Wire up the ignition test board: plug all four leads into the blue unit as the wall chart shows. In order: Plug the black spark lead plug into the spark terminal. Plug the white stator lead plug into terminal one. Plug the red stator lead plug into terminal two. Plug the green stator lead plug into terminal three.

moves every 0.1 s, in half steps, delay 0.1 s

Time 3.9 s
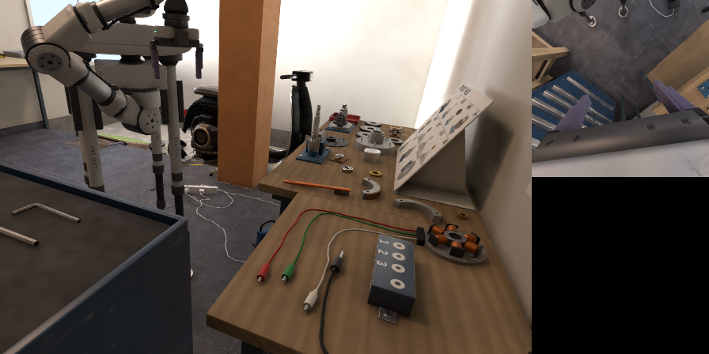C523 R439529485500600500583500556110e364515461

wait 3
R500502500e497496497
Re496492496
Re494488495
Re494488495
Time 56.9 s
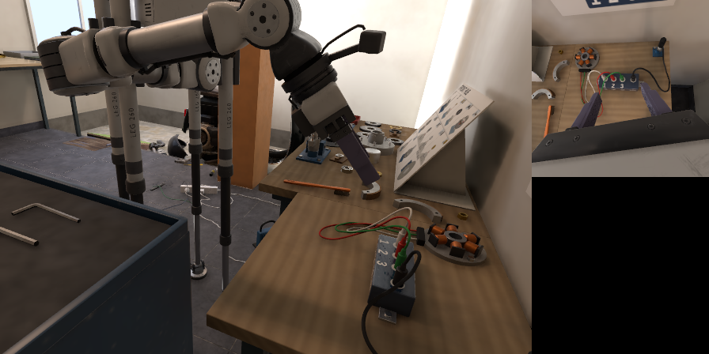C523 R538537353564576492488500401070e419515391

done
